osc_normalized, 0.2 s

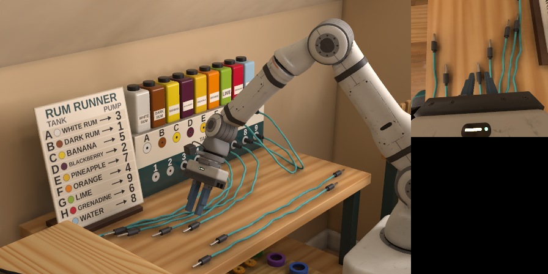R 562 251 56, 5 49 -87, 99 -10 -1, 23. Base. Camera -349 1429 799, 56 -76 -34, -80 -59 -1

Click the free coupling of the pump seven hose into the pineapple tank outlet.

[-0.005, 0.000, -0.117, 0.002, 0.001, 0.018, 0.59, 0.000, 0.000, 0.000]
